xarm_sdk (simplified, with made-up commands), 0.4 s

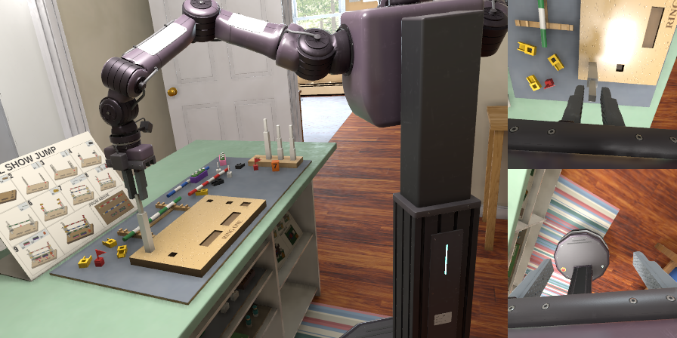R 420 -136 1099, 0 0 -100, 0 -100 0, 110. L -4 695 1007, 0 1 -100, -55 -83 0, 22. Base. Camera -974 511 1379, 93 -10 -34, -15 -98 -11
right.set_servo_cartesian([420.2, -135.8, 1099.2, 180.0, -0.1, 0.0])
right.set_gripper_position(850)
left.set_servo_cartesian([-4.2, 694.9, 1006.8, -179.8, 0.4, -33.4])
left.set_gripper_position(172)
base.move(0.0, 0.0, 0.0)

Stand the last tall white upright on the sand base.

right.set_servo_cartesian([419.9, -135.8, 1099.3, 180.1, -0.1, 0.0])
left.set_servo_cartesian([-3.9, 694.8, 1046.8, -179.8, 0.3, -33.3])
